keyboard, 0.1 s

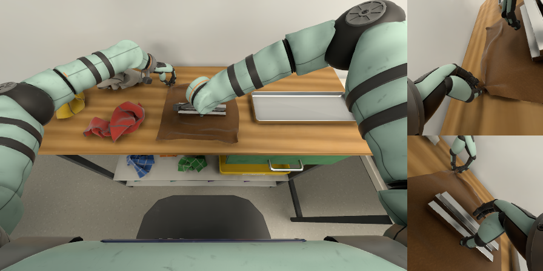R -6 478 376, 1 100 3, 4 -3 100, 57, tips 12 5 104, 18 74 105, 3 74 105. L -142 487 505, 2 100 2, -78 3 -63, 0, tips 13 -37 102, 19 -47 105, 4 -45 103. Base. Head 0 55. Camera 1355, 0 88 47, 100 0 0

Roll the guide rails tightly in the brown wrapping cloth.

R> f3 z3 index 0 -1 0 middle 0 -1 0
